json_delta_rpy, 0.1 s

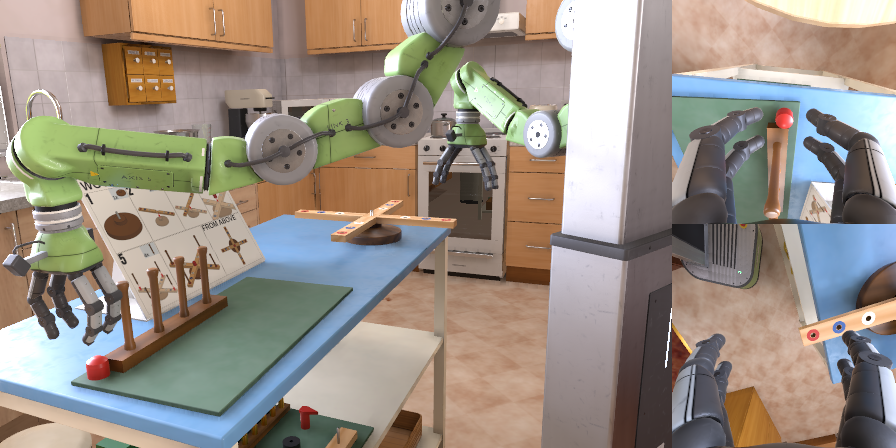R 454 -263 979, 1 3 -100, 97 23 2, 126, tips 18 -74 147, 18 74 147, -18 74 147, -18 -74 147. L 311 704 896, 3 -5 -100, 83 55 0, 48, tips 19 32 147, 18 -32 146, -18 -32 147, -18 32 146. Base. Camera -521 837 1209, 80 -56 -22, -58 -81 -3

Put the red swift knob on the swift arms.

{"left": {"position": {"x": 1.5, "y": -0.8, "z": -11.6}}}
